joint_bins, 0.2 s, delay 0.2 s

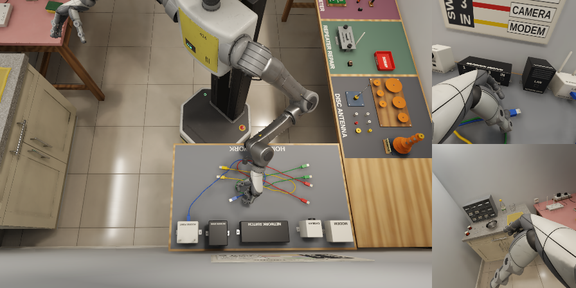R joints -35 109 60 134 -113 70 -40, 491 -337 436, 65 42 -63, 48 -87 -8, 104, tips 9 -10 133, 25 112 135, 7 113 135, -11 113 131. L joints -34 35 6 126 -2 -49 105, 391 536 49, 63 -22 -75, -33 -94 0, 15, tips 16 -29 123, 18 -73 124, 7 -47 80, -11 -44 71. Torso joints 732. Base. Camera 614 568 1277, -25 -22 -94, -71 71 2

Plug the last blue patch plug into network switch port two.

128 128 128 128 128 128 128 255 128 128 128 128 128 128 128 128 128 128 128 128 127 127 128 127 128 130 128 37 128 128 128 128 128 128 128 128 128 128 128 128 128 128 128 128
